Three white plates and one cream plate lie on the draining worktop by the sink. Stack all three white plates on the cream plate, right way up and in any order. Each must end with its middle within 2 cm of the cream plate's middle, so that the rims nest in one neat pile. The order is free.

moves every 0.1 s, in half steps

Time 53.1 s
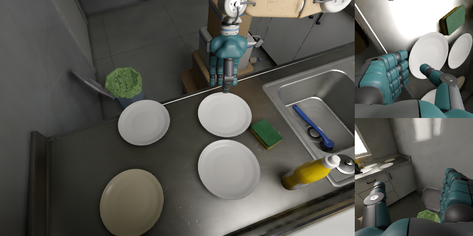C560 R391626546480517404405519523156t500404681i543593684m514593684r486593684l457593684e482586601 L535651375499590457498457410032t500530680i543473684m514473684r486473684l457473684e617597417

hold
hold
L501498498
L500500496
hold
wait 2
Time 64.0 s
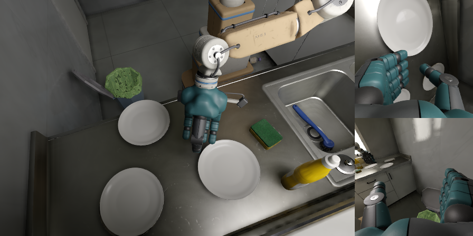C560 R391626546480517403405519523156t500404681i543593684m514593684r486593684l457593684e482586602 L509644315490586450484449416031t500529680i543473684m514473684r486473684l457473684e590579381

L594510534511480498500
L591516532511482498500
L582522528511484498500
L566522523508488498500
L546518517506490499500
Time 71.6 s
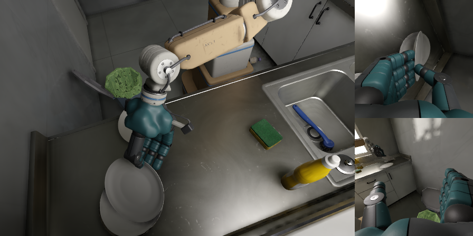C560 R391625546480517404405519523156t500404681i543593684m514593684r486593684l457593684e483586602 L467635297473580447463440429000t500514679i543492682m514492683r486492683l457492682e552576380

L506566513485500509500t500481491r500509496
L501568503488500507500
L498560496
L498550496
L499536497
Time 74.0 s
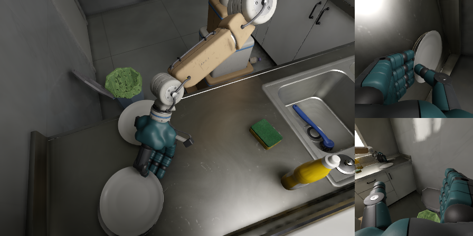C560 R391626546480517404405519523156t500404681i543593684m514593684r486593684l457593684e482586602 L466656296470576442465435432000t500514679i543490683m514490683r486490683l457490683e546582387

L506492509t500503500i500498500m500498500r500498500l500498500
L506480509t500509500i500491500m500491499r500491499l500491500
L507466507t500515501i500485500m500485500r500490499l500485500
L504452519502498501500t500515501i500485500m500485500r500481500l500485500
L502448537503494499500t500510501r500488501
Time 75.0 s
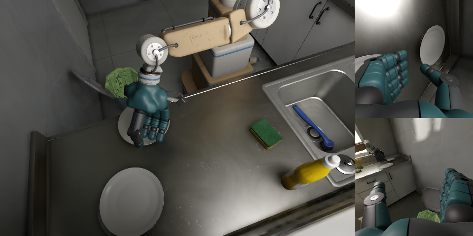C560 R391626546480517404405519523156t500404681i543593684m514593684r486593684l457593684e482586602 L463643321482581444476441423034t500531680i543471683m514471683r486471683l457471683e551589393

L486494600511476498500
L484498599511478498500
L484502599511478498500
L485506602511476498500
L486510600513476499500
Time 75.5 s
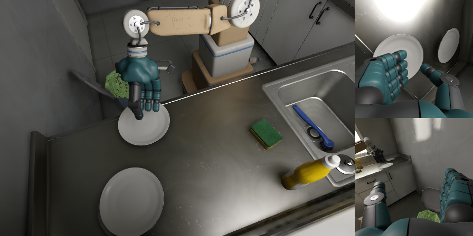C560 R391626546480517404405519523156t500404681i543593684m514593684r486593684l457593684e482586602 L459643347494586450492449414035t500532680i543471683m514471683r486471683l457471683e541595406

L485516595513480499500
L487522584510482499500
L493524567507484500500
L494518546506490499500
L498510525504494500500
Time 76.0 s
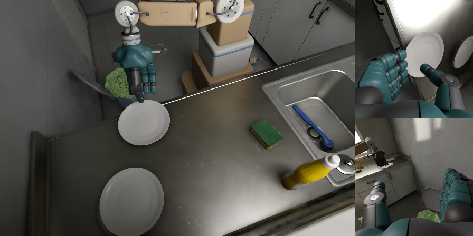C560 R391626546480516403405519523156t500404681i543593684m514593684r486593684l457593684e483586602 L456649368502590456505456410035t500532680i543471683m514471683r486471683l457471683e534598418

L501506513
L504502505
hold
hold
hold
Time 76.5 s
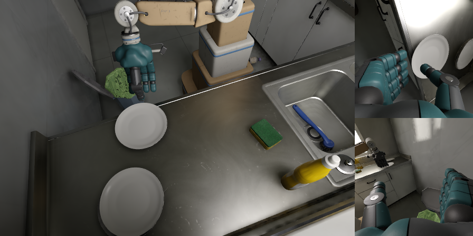C560 R391626546480517404405519523156t500404681i543593684m514593684r486593684l457593684e483586602 L455650370503590457507457410035t500532680i543471683m514471683r486471683l457471683e534599419

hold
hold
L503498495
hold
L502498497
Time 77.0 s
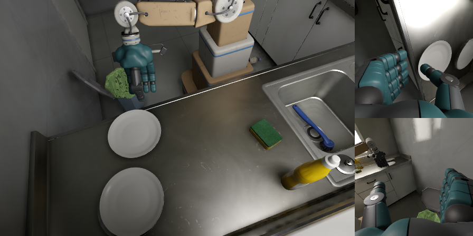C560 R391626546480516403405519523156t500404681i543593684m514593684r486593684l457593684e483586602 L455650369503590457507457410035t500532680i543471683m514471683r486471683l457471683e534598419

hold
L503498499
L502498497t500498500i500502500m500502500r500502500l500502500
L490500482t500495500i500504500m500504500r500504500l500504500
L476502463503500499500i500504500m500504500r500504500l500504500
L468504453t500496500i500504500m500504500r500504500l500504500
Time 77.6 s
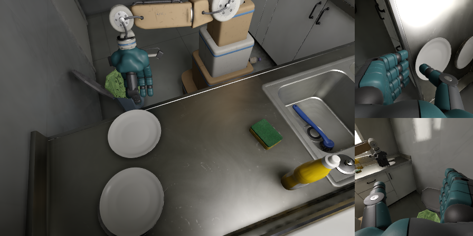C560 R391626546480517404405519523156t500404681i543593684m514593684r486593684l457593684e483586602 L452651364503591458506458410028t500528680i543475683m514475683r486475683l457475683e530595416

L470504455t500496500i500504500m500504500r500504500l500504500
L482508472t500496500i500504500m500504500r500504500l500504500
L496512491t500496500i500504500m500504500r500504500l500504500
L506522499t500496500i500504500m500504500r500504500l500504500
L506530499t500496500i500504500m500504500r500504500l500504500
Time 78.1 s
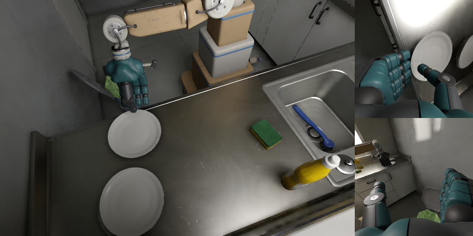C560 R391626546480516403405519523156t500404681i543593684m514593684r486593684l457593684e483586602 L448656359503591458507458409017t500523680i543481683m514481683r486481683l457481683e525590413

L504528498t500496500i500504500m500504500r500504500l500504500
L502520494t500496500i500504500m500504500r500504500l500504500
L502510485t500496500i500504500m500504500r500504500l500504500
L506502475t500496500i500504500m500504500r500504500l500504500
L505498470t500496500i500504500m500504500r500499500l500504500
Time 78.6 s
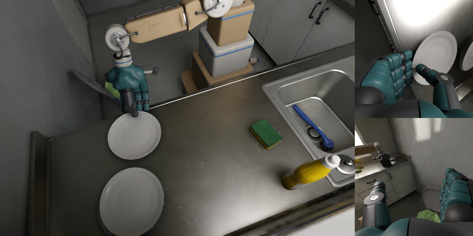C560 R391626546480516403405519523156t500404681i543593684m514593684r486593684l457593684e483586602 L448661355503591458506458409007t500518680i543486683m514486683r486486683l457486683e524589412

L506500468t500496500i500504500m500504500l500504500
L506504475t500496500i500504500m500504500l500504500
L506508483t500496500i500504500m500499500l500504500
L504508486t500496500i500505500m500499500l500505500
L505508489t500501500
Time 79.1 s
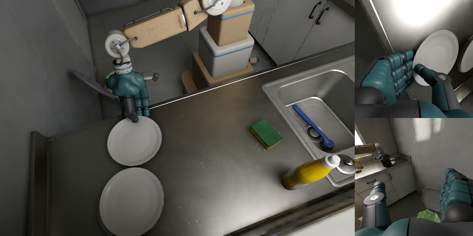C560 R391626546480516403405519523156t500404681i543593684m514593684r486593684l457593684e483586602 L448662350503591458506458410000t500514680i543488683m514488683r486488683l457488683e522586410

L508510488
L508510488
Lt500497499i500500501m500500501r500500501l500501500
Lt500488496i500503499m500503499r500503499l500503499
Lt500480491i500506497m500506497r500506497l500507497
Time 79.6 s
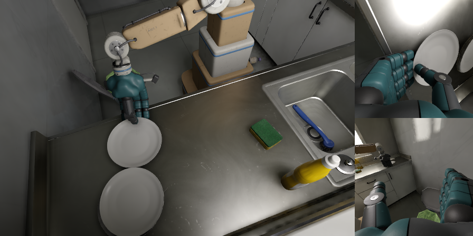C560 R391626546480516403405519523156t500404681i543593684m514593684r486593684l457593684e482586602 L448662349503591458507458410000t500514680i543489683m514489683r486489683l457489683e520584409

Lt500478488i500508496m500508496r500508496l500508496
Lt500479489i500509496m500509496r500509496
L509502501
L510494499t500480491
L508480495503498499500
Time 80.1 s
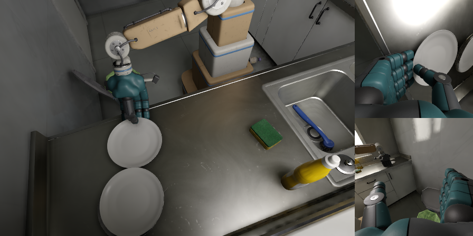C560 R391626546480517403405519523156t500404681i543593684m514593684r486593684l457593684e482586602 L449661348503590457506457410000t500512678i543489683m514489683r486489683l457489683e522585409

L507464493
L506452490500500500500
L506446487
L506436480
L505426474497498501500
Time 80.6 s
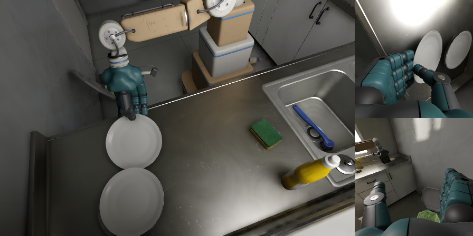C560 R391626546480516403405519523156t500404681i543593684m514593684r486593684l457593684e483586602 L449648344503590457506456410000t500510678i543490682m514490682r486490682l457490682e524585405

L505422470
L505420463497500501500
L505420458
L506422461497500498500
L508420462
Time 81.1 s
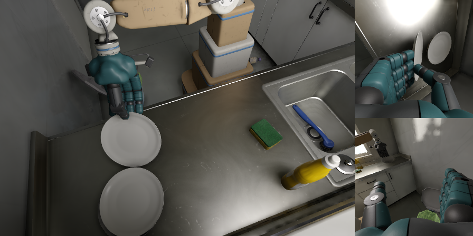C560 R391626546480517403405519523156t500404681i543593684m514593684r486593684l457593684e483586602 L450628334504589455506455411000t500512679i543490682m514490682r486490682l457490682e524578397

L510420462497502501500
L516420453497510501500
L521426445497520501500
L526446429497528501500
L531472418497532501500
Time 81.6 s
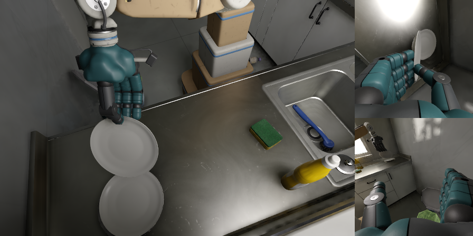C560 R391626546480516403405519523156t500404681i543593684m514593684r486593684l457593684e483586602 L454611318496589454491454412000t500512680i543490682m514490682r486490682l457490682e529570386

L534492413497534501500
L533500412496534502500
L531502418496532502500
L529500426497530501500
L522496443497524501500
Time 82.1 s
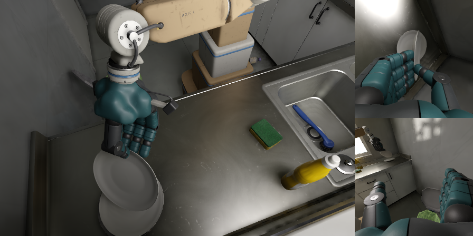C560 R391626546480517404405519523156t500404681i543593684m514593684r486593684l457593684e483586602 L462612295482589457466454418000t500512680i543490682m514490682r486490682l457490682e538562376

L518492461496518502500
L512492477496512502500
L509492487497506501500
L504492498497502501500
hold
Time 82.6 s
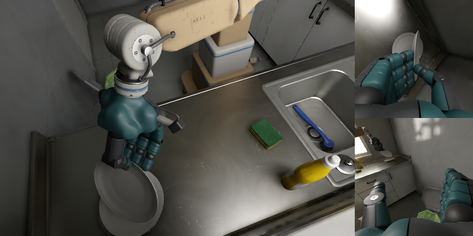C560 R391626546480517404405519523156t500404681i543593684m514593684r486593684l457593684e483586602 L463612290478588458460453422000t500512680i543490682m514490682r486490682l457490682e539558374

L504494505
hold
L502494504
L501502503
L500514504
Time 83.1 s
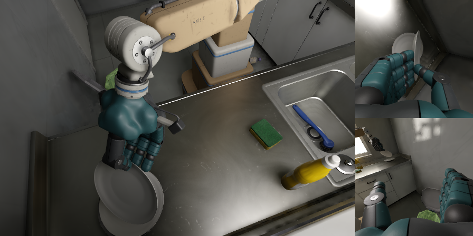C560 R391626546480517404405519523156t500404681i543593684m514593684r486593684l457593684e483586602 L463613289478588458460452422000t500512680i543490682m514490682r486490682l457490682e539558374

L498526506496502502500
L499532509
L504534512496500502500
L508530517493500503500
L514532523491500504500
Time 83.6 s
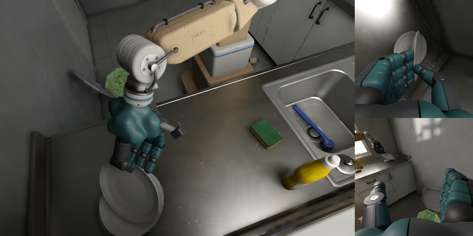C560 R391626546480517404405519523156t500404681i543593684m514593684r486593684l457593684e483586602 L463624292477586455460449424000t500512680i543490682m514490682r486490682l457490682e541564376

L516532527490500505500
L517540532488500507500
L516548534487500509500
L513560525485500509500
L507566512482500510500
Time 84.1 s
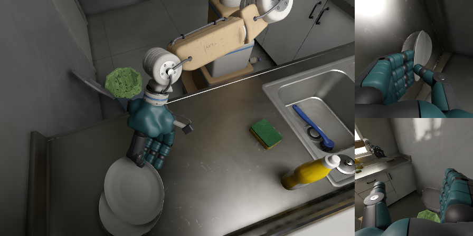C560 R391626546480517404405519523156t500404681i543593684m514593684r486593684l457593684e483586602 L467638298471578445464438430000t500511679i543490682m514490682r486490682l457490682e553578381

L501568503488500507500
L498562496
L498548496
L499538497
L501524498
